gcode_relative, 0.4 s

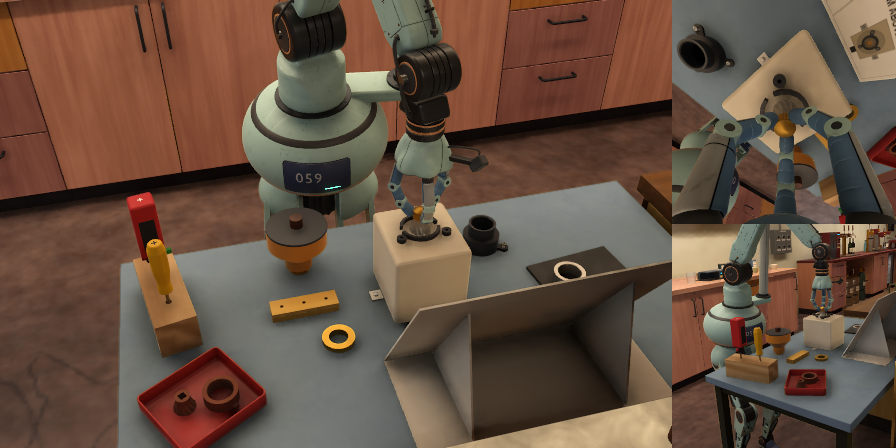R 381 174 180, 0 0 -100, 53 -85 0, 18, tips 0 -16 147, 17 5 146, -13 11 145. Base. Camera 1325 11 886, -79 2 -61, 4 100 -3

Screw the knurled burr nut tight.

G91 G1 X0.0 Y0.0 Z0.0 A0.0 B0.0 C0.0 S25.7
M100 (thumb) 0.0 -24.3 11.1
M100 (index) 33.6 7.5 16.5
M100 (middle) -20.2 23.0 14.5
